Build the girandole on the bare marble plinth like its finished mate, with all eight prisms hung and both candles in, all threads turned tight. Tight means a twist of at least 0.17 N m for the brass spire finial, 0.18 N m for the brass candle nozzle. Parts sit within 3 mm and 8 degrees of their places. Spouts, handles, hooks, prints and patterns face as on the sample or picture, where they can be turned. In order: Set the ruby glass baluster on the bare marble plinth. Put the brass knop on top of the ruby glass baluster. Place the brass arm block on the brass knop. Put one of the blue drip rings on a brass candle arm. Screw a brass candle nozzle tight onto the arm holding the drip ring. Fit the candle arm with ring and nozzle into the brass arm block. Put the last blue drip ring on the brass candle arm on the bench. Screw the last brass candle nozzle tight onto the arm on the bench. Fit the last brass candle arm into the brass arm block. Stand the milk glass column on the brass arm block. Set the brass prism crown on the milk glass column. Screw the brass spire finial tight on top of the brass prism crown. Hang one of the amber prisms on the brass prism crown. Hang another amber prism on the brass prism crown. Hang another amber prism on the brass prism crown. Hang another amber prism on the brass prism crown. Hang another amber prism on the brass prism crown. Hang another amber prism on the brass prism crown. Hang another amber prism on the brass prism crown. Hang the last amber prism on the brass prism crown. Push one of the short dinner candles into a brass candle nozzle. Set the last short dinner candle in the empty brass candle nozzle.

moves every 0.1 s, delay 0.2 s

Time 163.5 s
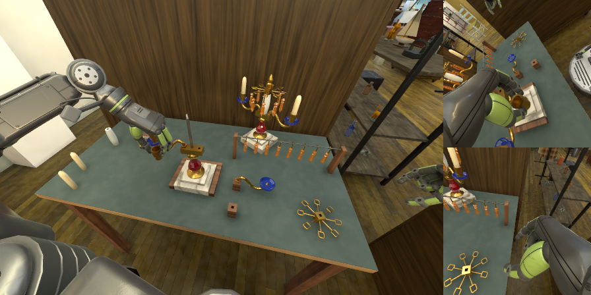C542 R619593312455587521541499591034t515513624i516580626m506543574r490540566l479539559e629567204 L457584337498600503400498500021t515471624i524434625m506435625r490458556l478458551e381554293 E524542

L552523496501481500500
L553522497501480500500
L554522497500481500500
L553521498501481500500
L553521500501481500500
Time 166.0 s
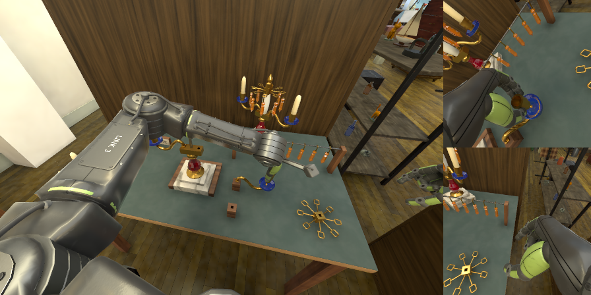C542 R618593311455587521541499591034t515513624i516580626m506543574r490540566l479539559e628567203 L540617342493600501447497415021t515471624i524434625m506435625r490457556l478458551e455552334 E524542

L499502499501500499500
L499504499
L498505499501499498500
L498505499
L498504499
L499504500
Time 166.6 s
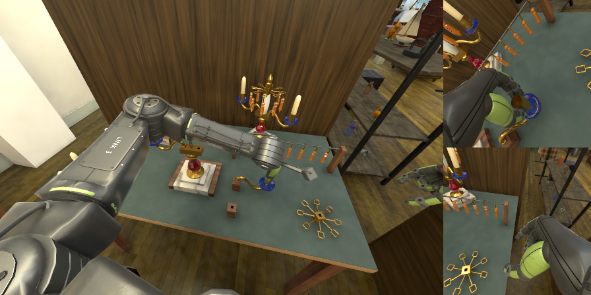C542 R618593311455587521541499591034t515513624i516580626m506543574r490540566l479539559e628567204 L540619342495600503448500415021t515471624i524434625m506435625r490457556l478458551e455554334 E524542

L499504500e501501500
L499504499e502500500
L499503499e501500500
hold
hold
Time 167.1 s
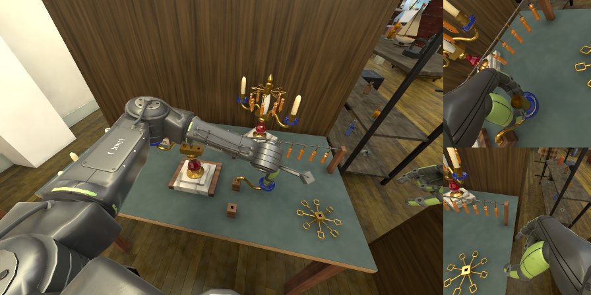C542 R618594311455587521541499591034t515513624i516580626m506543574r490540566l479539559e628567204 L540622342496600503448500415021t514471624i524435625m506435625r490457556l478458551e455555334 E524542

hold
L499499499500510500500t502487496m500507497
L498498499499521500500
L498499500498531501500
L498499500497537501500
L498499499497538500500e486490499
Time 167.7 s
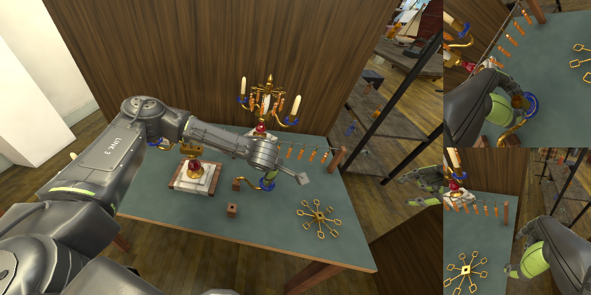C542 R618594311455587521541499591034t515513624i516580626m506543574r490540566l479539559e628567203 L540622342495600503431499428021t515471624i524435625m506435625r490457556l478458551e449554334 E524542

L498499499497536500500
L498499500498531500500
L499499500499527499500
L499499500499519499500
L498498500499509500500
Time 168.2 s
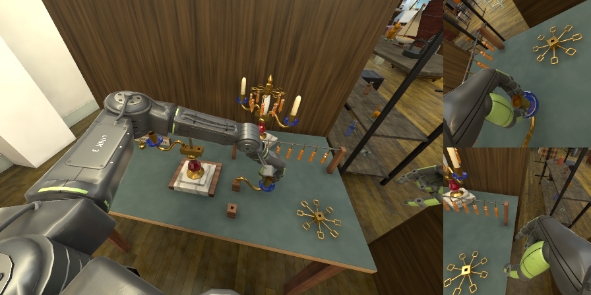C542 R618594311455587521541499591034t515513624i516580626m506543574r490540566l479539559e628567203 L540622342496600501401496483021t516471624i524435625m506436624r490457556l478458551e445553334 E524542

hold
L499499499
hold
Lt500494499i500504499m500503499e503496500
L499499500501499502500t501500500i500500501m500501500
